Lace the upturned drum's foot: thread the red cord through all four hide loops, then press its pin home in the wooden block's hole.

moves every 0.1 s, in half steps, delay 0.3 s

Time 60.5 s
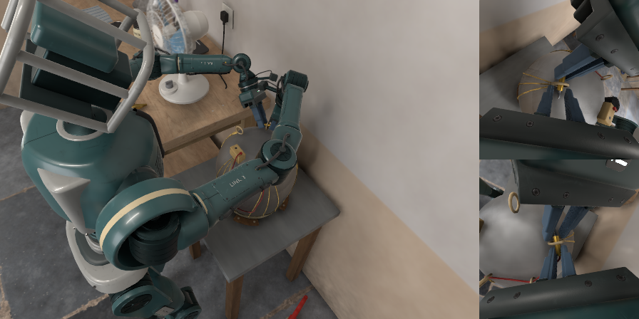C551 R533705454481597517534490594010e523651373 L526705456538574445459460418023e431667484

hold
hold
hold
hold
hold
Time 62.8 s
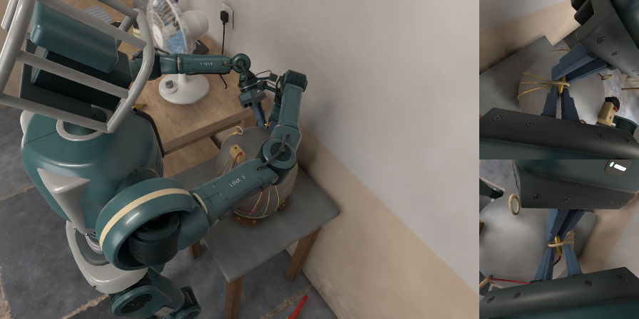C551 R533704454481597517534490594022e524650373 L526705456538574445459460418010e430668484

R501468499504480496500 L470500507501486499500e455508512
R496472501506478497500 L475494503506476497500
R492478503506476497500 L477488497508470497500
R484484504506476497500 L482486496506468497500
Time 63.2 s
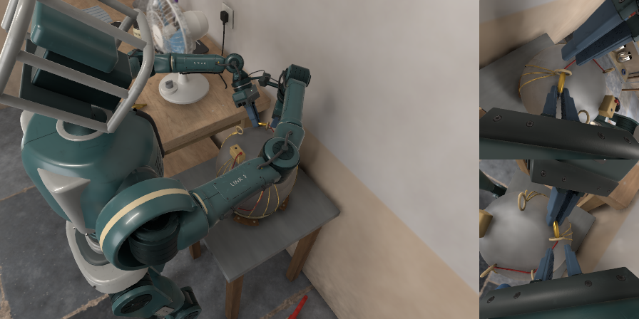C551 R534698454481597518524487596022e525647372 L520705458541574448463461416010e422669487

R479490504504476499500 L483488495506468497500
R475494503506476497500 L483486495506468497500
R472494503506476497500 L484484493507468496500
R473496502506476497500 L483486495506468497500
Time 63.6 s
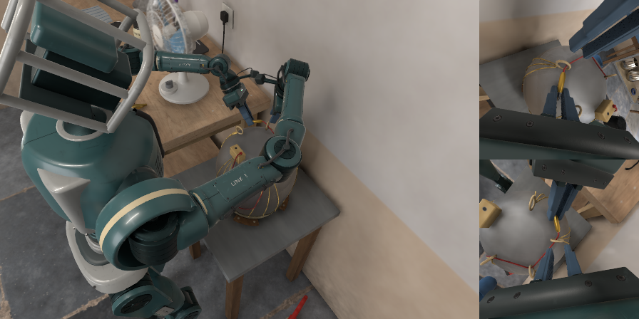C551 R531694455480596519506482598022e525646371 L515703457553576463483466407010e412667490

R473498505506476497500 L483486495507468499500
R472500506506476497500 L484486496507470499500
R469502509506476497500 L487488496506476497500
R469504509506476497500 L490492499503484497500
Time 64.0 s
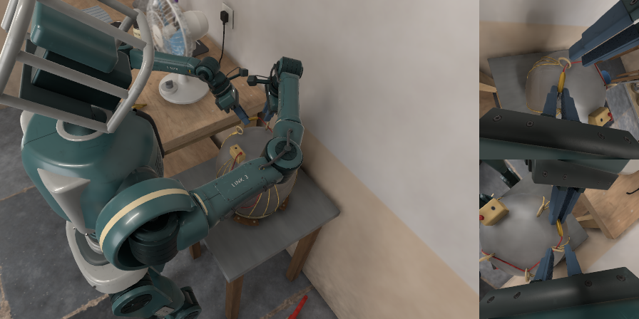C551 R525693455479596520488477597022e526646371 L512700455562576480505471404010e407665491

R475504509503482497500 L496496499501492499500
R485502507501488499500 L500500500
R493502504
hold
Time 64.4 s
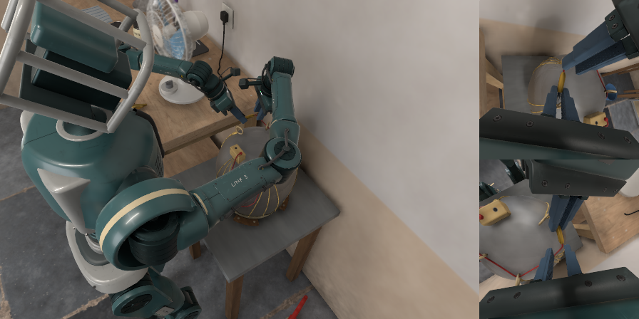C551 R519693457478595520472474592022e525647372 L509698455565575491517473405010e406665491

R500500500
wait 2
R499504501
R496508501501500499500
R492512503
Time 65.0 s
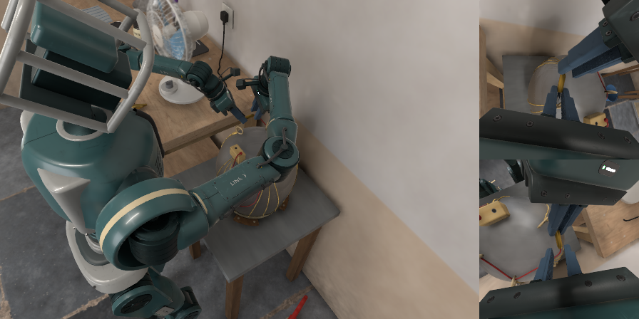C551 R518693458478595520470474592022e524647372 L510698455565575491517473405010e406665491

R492514503
R492512503500498500500
R494508503
hold
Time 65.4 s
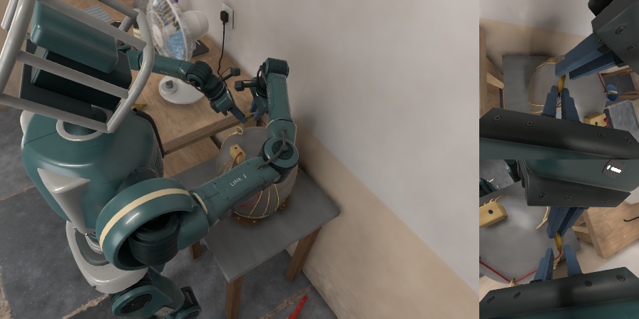C551 R517696458478595521469473591022e524649372 L510698455565575491517473405010e406665491

hold
R500500500500500500478
hold
hold
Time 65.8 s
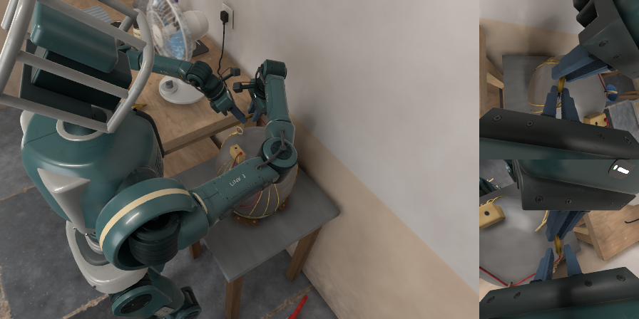C551 R516697459478595520469473591022e524649373 L510698455565575491517473405010e406665491

hold
hold
hold
L500500500500500500512
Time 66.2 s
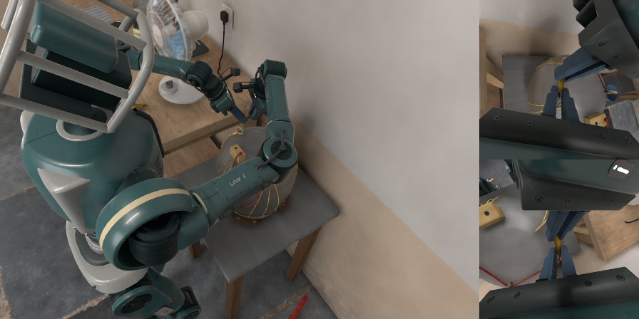C551 R516697459478595520469473591010e524649373 L510698455565575491517473405010e406666491

hold
hold
hold
R499500501500496500500 L493498499500498500500
R499502501499488499500 L482492496497496500500
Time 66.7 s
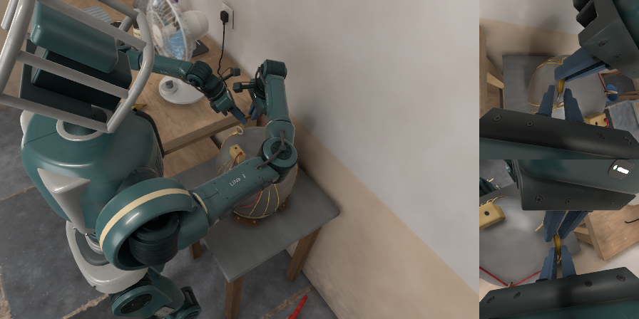C551 R516697459478595520469473591010e524649373 L510698455565575491517474405022e406666491

R497502503497480494500 L479490490497488500500
R496504504497474492500 L483492480494476500500
R497504503497470492500 L488494472493468499500
R497506503496470493500 L491494472493466499500
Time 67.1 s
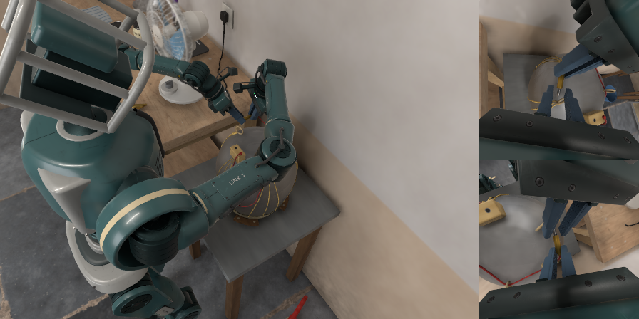C551 R516697459478596518461475588010e522648375 L507697454565575493522472406022e404665491

R497506503496470493500 L495498473491466497500
R499506504496470493500 L496502476491466497500
R499508504497468492500 L493510479492466500500e531524486
R499510504497468492500 L491520483492466500500e527526484
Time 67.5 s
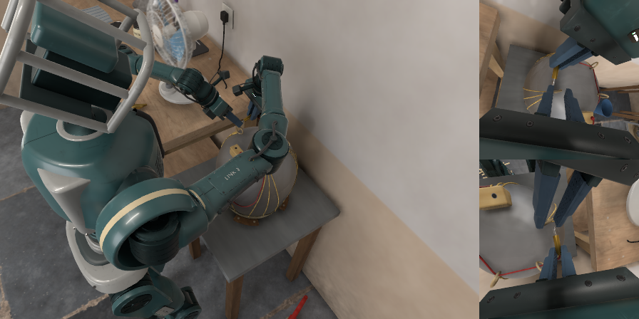C551 R515699460480597511440479578010e518647379 L504696448567574505543466416022e408670489

R500508503497474494500 L493522490493470499500e518526484
R497506503499482496500 L494520494496478499500
R499504501499490496500 L497512497499488499500
R500502500499496499500 L499506499
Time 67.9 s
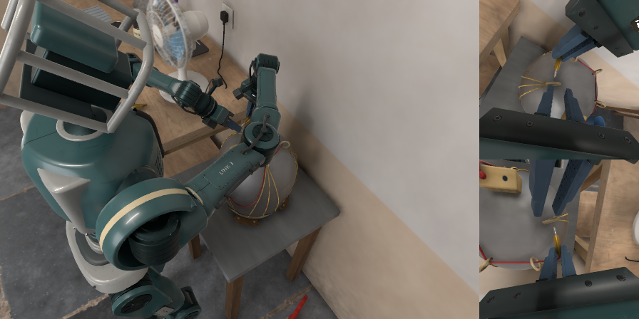C551 R514700460483598505424484562010e513646383 L503699445565575516562461432022e414675485

hold
hold
R494504494497500503500 L500504500
R487508487494500503500 L501508501
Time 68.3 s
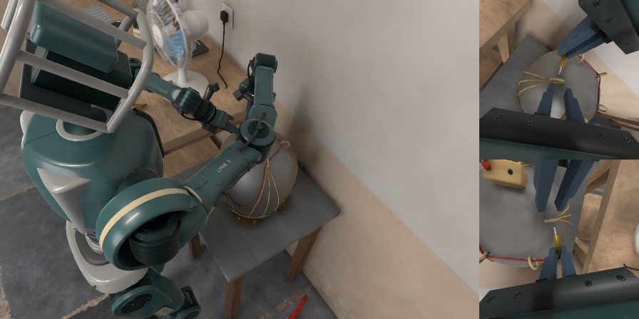C551 R514701461485599504420485559010e512646384 L502701444564574519565460435022e415677484

R483510480493500504500 L501512504
R481512476493498507500 L503514506
R480512475493500507500 L503514506
R479510476492500506500 L503514506
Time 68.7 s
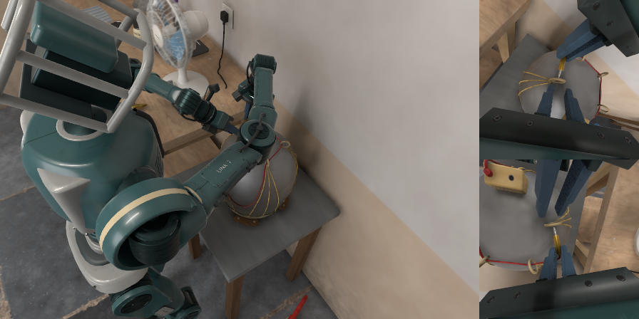C551 R512702458483598501421486559010e513647383 L503702445564574519565460435022e414678484

R484508482493500504500 L503510506
R490506487 L503506503
R496502493499500501500
hold
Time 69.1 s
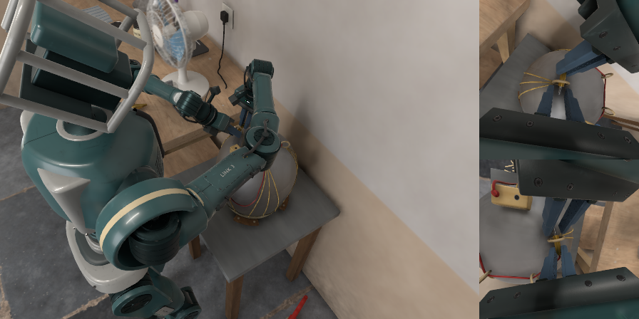C551 R508704453478598496421485559010e515649381 L503705446564574519565460435022e413678484

L501500501
L500500503499498501478
hold
L500500500500500500500
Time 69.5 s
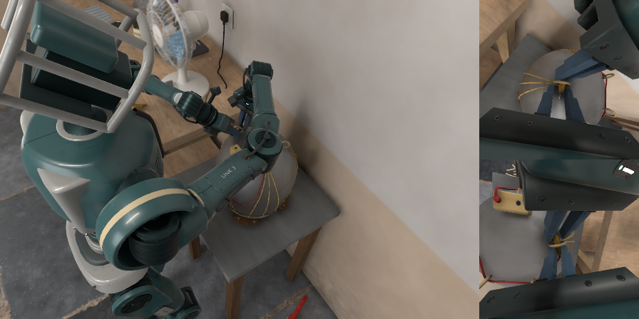C551 R507705452478597495421485560010e516650380 L504705446564574519565460435022e413679484

hold
hold
hold
hold
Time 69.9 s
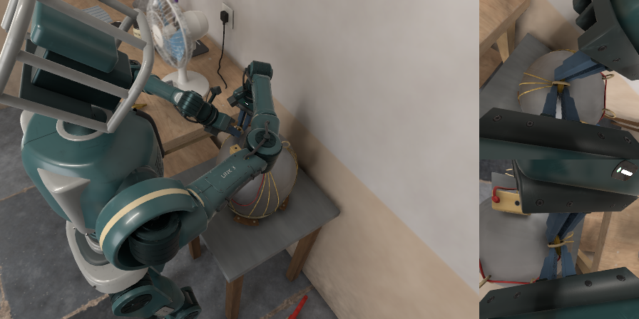C551 R507705453478597495421485560010e516650381 L504705446564575519565460436010e413678484

hold
R501498499500500500512
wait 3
R501496501 L499500496
R503488503 L491502489
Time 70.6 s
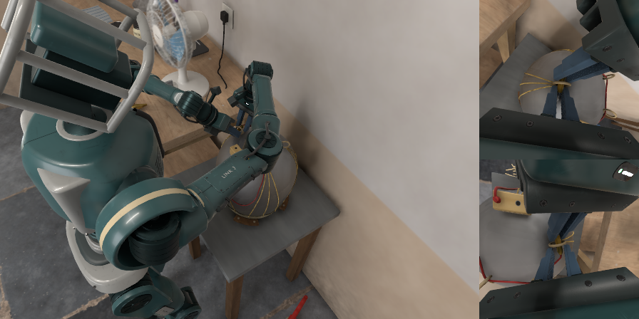C551 R507704452478597495421485560022e516650380 L504705446564575519566460436010e413678484

R504478504500498503500 L484504482
R503472506503496506500 L481504476503500500500
R501468504506494508500 L480500475509498503500
R497468500507490513500 L480494478518498504500
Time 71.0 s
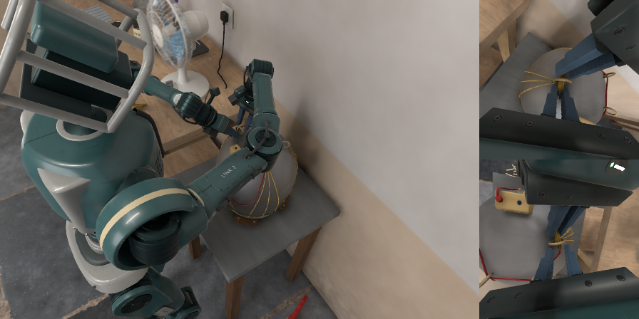C551 R508702453477597495421484559022e516648381 L502706444564575519565460436010e413679483

R491472494509490517500 L484488482526496505500e551498488
R489478489510490518500 L486484486530494507500e565484491
R487486482511488517500 L489480489531494508500e573470494
R484490476510488515500 L489480489531494508500e576464491
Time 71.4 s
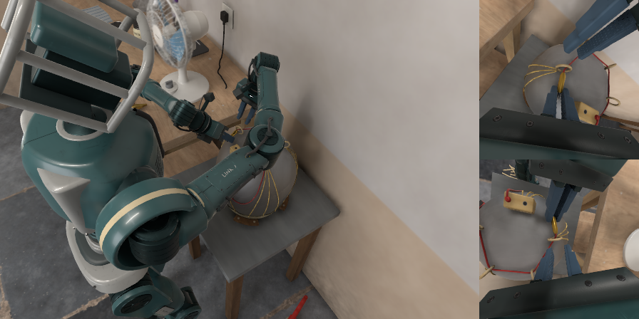C551 R507695453468595499419474553022e518647379 L498705439562573529567470433010e419681481

R483494475507490515500 L489482492527494507500e568466488
R484496479507492513500 L491484494523496505500e554472488
R486498483506492511500 L496486487517500505500e565436491
R487498485506492511500 L496488490516498504500e581378498
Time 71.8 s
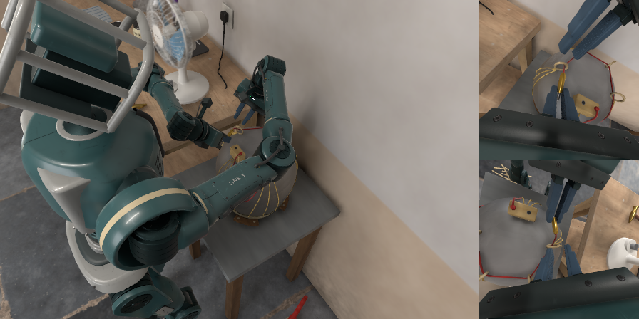C551 R504692449457590503419460544022e524650373 L495701437556568547572489431010e434674479

R484500479507492513500 L493488499516496504500e572378489
R480502475507492513500 L493490501513494504500e548420485
R480502480504492510500 L496494501e524462487
R487502487504494507500
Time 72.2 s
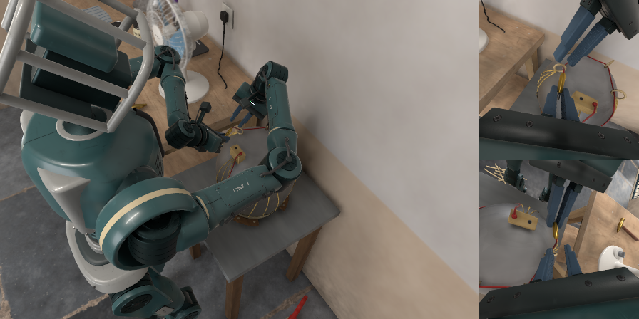C551 R502692445450586506421452537022e527654368 L494698436554563557573500431010e449654477

R493502493501498504500 L500500500501500501500
hold
R500500500
hold
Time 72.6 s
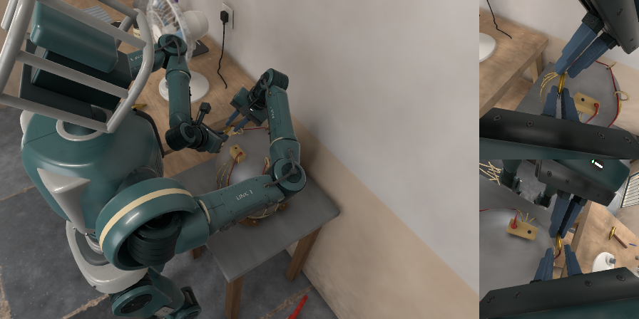C551 R499692441445583506422446532022e529657364 L493698436552562559574503433010e452649476

R500502500
R496504499
R493508499499500501500
R490512499
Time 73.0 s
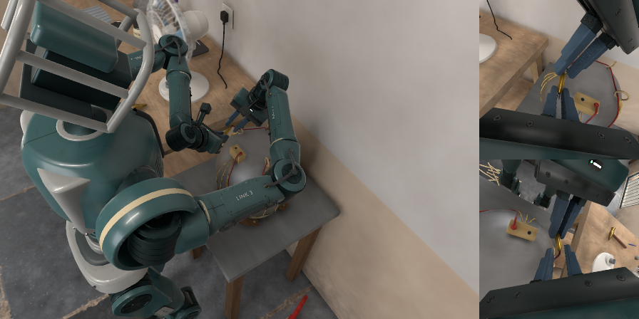C551 R499692441445583506422446532022e528657364 L493698436551562560574503433010e452650475

R489514497497500503500
R490512499
R493508499
hold
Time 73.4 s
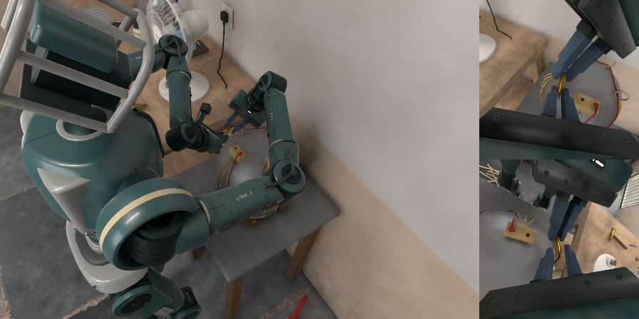C551 R497695441444583505423446533022e528659364 L493698436551562560574503433010e452650475

hold
hold
R500500500500500500478
hold
hold
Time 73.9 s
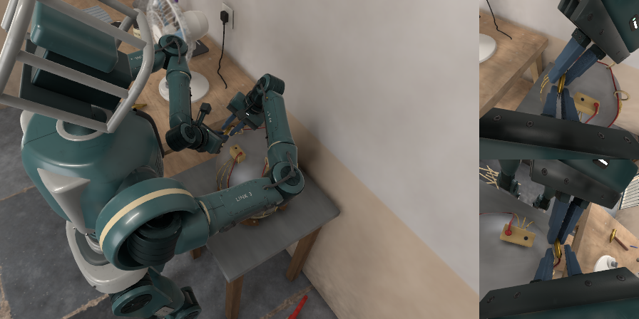C551 R496696441444582505423445533022e528659364 L493698436551562560574503433010e452650475

hold
hold
hold
hold
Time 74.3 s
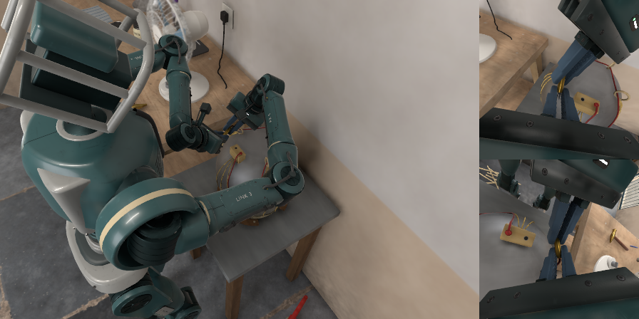C551 R496696441444582505423445533010e528659364 L493698436551562560574504433010e452650475

hold
L500500500500500500512
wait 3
R501498501504500499500 L496502496496500501500e499494504
R504496501510500496500 L487504487487502504500e497484503
R507492501515502493500 L483504483480498506500e496476507
